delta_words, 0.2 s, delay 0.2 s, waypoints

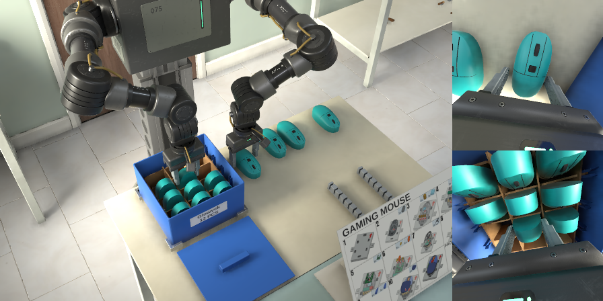R -142 1144 965, -1 100 2, -86 0 -52, 54. L 33 1234 1114, -1 100 0, -84 0 -54, 75. Base. Camera 2078, -2 73 68, 100 2 0

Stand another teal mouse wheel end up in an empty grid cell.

R down 7 near 1 tipaway 0 close 10 L left 1 down 5 tipaway 0 B499500500
